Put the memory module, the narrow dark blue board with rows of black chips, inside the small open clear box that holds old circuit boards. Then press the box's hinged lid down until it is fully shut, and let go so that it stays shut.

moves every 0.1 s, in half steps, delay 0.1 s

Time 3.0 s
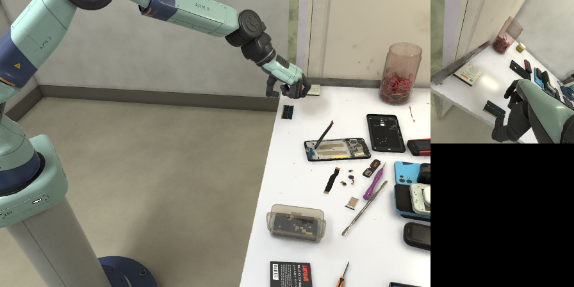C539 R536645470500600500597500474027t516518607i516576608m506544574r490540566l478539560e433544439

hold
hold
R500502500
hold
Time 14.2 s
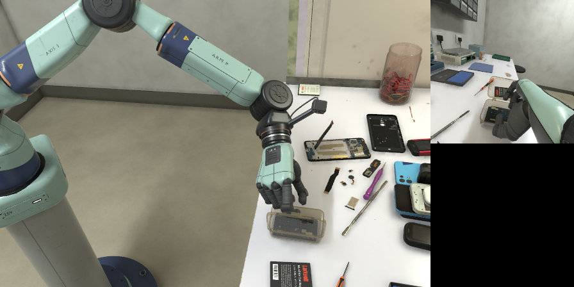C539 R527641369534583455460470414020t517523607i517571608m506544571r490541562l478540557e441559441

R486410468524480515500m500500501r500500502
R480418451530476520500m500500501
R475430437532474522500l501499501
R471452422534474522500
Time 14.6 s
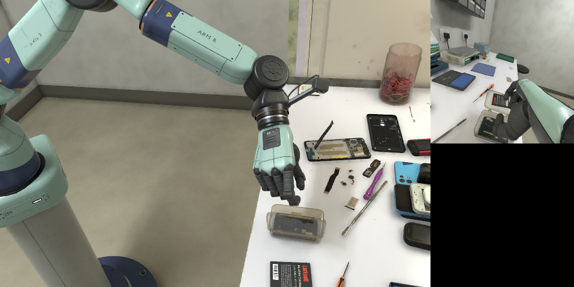C539 R525628366531589468470477407018t517524607i517571608m506543574r490540566l478540559e434545434

R471476408532476522500
R474492416526480517500
R483500444
hold
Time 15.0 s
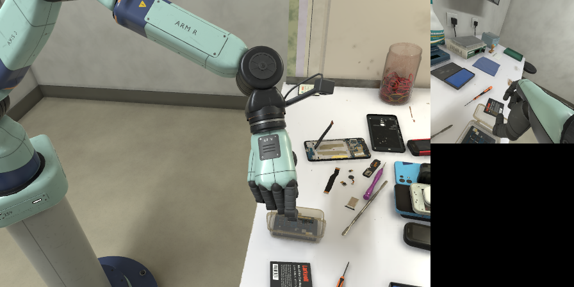C539 R521623354523596487484491402018t517524607i517571608m506543574r490540566l479539560e429536418

hold
hold
hold
R500500500
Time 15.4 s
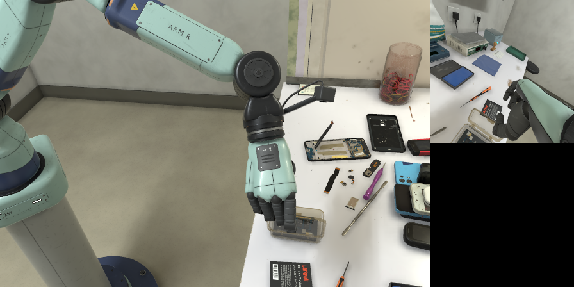C539 R519623350522597491487494401018t517524607i517571608m506543574r490540566l479539560e428535415

Rt504502501i499503502m500500501
Rt525515502i499518508m500499515r500499505l500500501
Rt544533495i501545505m498529545r499509535l500500514
Rt544550482i504561491m497581543r494551554l493522540
Rt522557470i508546485m499601512r493595530l481565536
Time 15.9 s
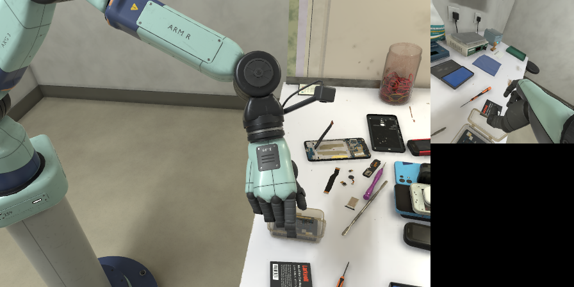C539 R519623350522597491487494401016t543538610i516593616m505546597r490538578l479538564e428535415

Rt495549470i508521488m501573485r494587498l479576511
Rt489529480i506509492m501530483l488557485
Rt493511491i502501499m500506495l498522486
Rt498493506i495480516m499479513r501494505
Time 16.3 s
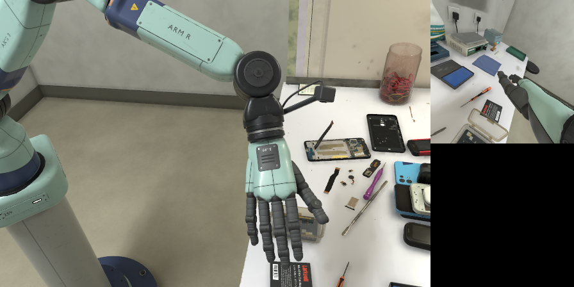C539 R519623350522597491487494401028t562600575i525640601m504646609r482636606l459614594e428535415

Rt493477514i491446528m499431514r502456517l503480512
Rt482464514i493420521m501405480r506414497l510443512
Rt470457502i498433507m503427454r507417459l517425481
Rt472465496i501464498m502469457r504454447l513446459
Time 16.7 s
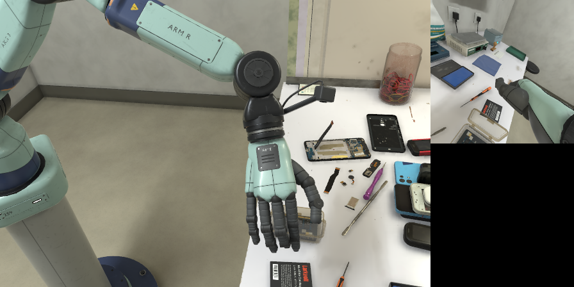C539 R519623350522597491487494401000t551581587i516588628m504574619r486586620l464593603e428535415

Rt481479494i500490498l510480465
Ri500494498m500499494
Rt496498496i500497499m500500497r500500497l501500495
R500510500502500500500t498498499l500501496
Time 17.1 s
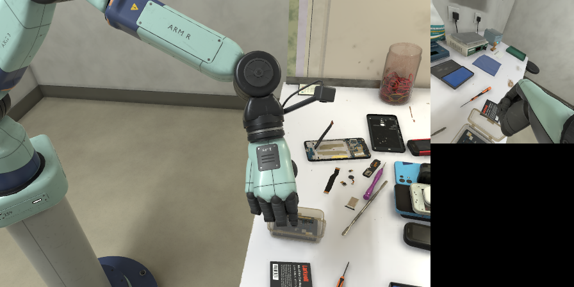C539 R519623350522597491487494401000t523547583i517552626m506543576r490540567l478538563e428535415

R502528504t498498499i500498500
R503544506502500502500l500500499
R503554508
R504546515e516518500
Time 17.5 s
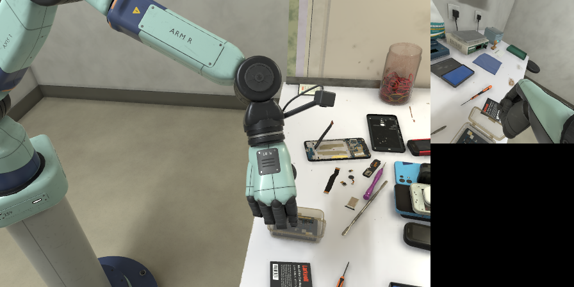C539 R520626351521597492487495401000t521544581i517548625m506544574r490540566l478539560e430536415

R507530527
R510510537
R511496544
R512494548
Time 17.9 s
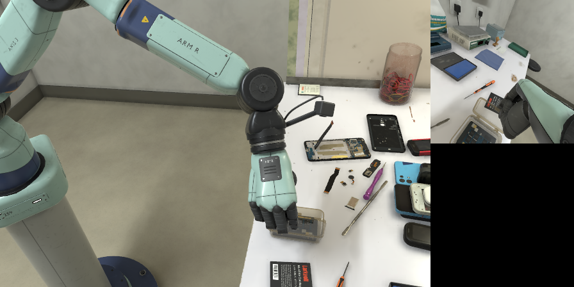C539 R521632354521598492487495401000t521544581i517547624m506544574r490540566l478539560e432538416

R512496550
R512504550
R512510548
R512518548
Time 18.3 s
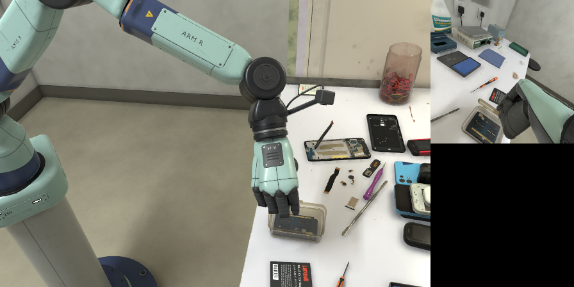C539 R522631362521597492487495401000t521544581i517547624m506544574r490540566l478539560e432539419

R511524544
R509530539
R510536535
R507538529
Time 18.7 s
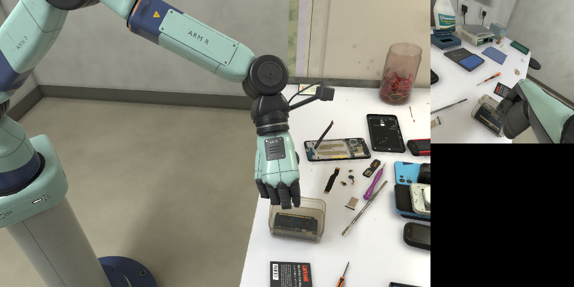C539 R524635369521598492487495401000t521544581i517547624m506544574r490540566l478539560e433541422

R506536521
R502528514
hold
hold
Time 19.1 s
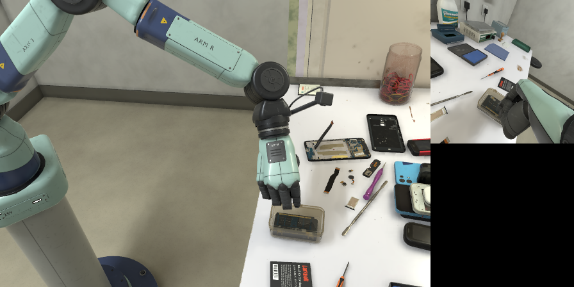C539 R525640373521598492487495401000t521544581i517547624m506544574r490540566l478539560e435544424

hold
R500502500
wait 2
R500502500
R502506500
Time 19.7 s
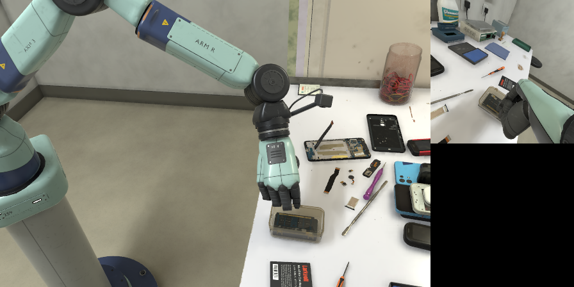C539 R525641373521598492487495401000t521544581i517547624m506544574r490540566l478539560e435544425

R502510500
R502512500
R500514500
R500514500
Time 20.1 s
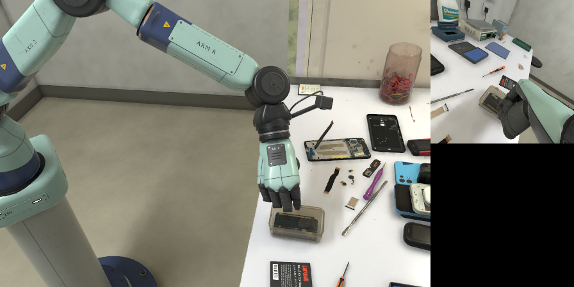C539 R526642373521597492487495401000t521544581i517546624m506544574r490540566l478539560e436545425

R500518500
R500500500500500500500
Ri500503501
hold
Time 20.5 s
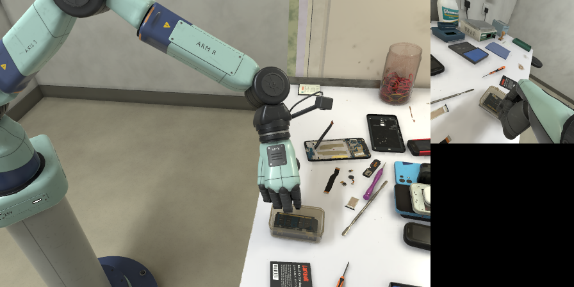C539 R526643373521597492487495401000t521544581i518545623m506544574r490540566l478539560e436545425

Ri499503501
Ri499504501
hold
R498498500i499504501
R498476500i499505502
R496450502
R487418505i499503501
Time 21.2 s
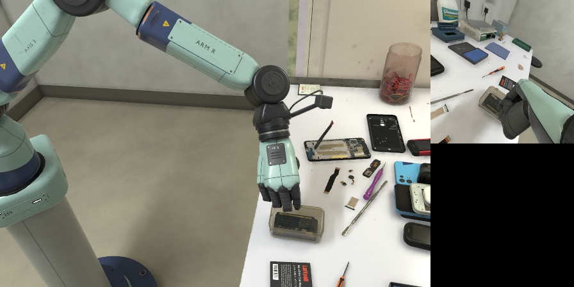C539 R525641373521597492487495401000t521544581i517548624m506544574r490540566l478539560e436545425

R471396509i500499500
R448388514i500499500
R429390520
R421408521
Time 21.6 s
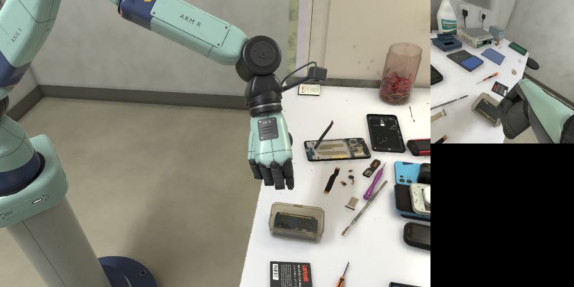C539 R520625374521597492487495401000t521544581i517548625m506544574r490540566l478539560e429536425

R423428521
R444456514
hold
R488492503
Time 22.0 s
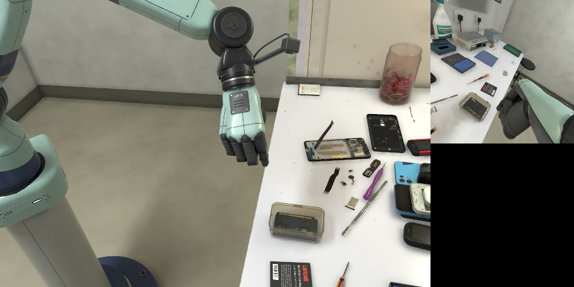C539 R510614377521597492487495401000t521544581i517547624m506544574r490540566l478539560e416524427

hold
hold
hold
hold
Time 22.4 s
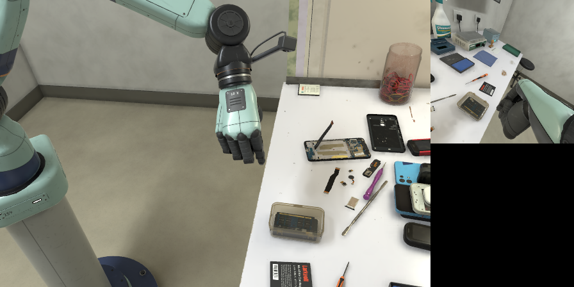C539 R509614378521597492487495401000t521544581i517547624m506544574r490540566l478539560e415523427

R500500500
hold
hold
hold
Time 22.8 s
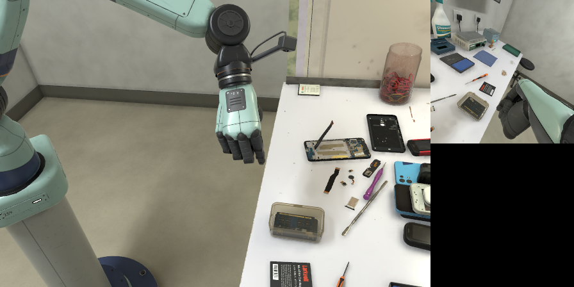C539 R509614378521597492487495401000t521544581i517547624m506544574r490540566l478539560e415523427

hold
hold
hold
hold
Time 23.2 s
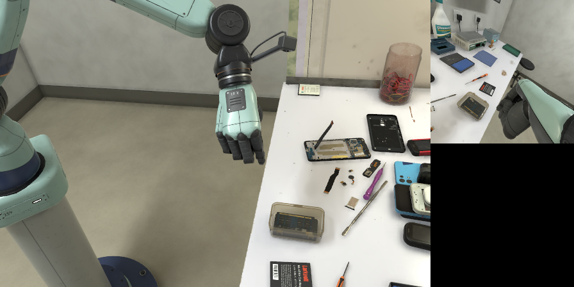C539 R509614378521597492487495401000t521544581i517547624m506544574r490540566l478539560e415523427

done
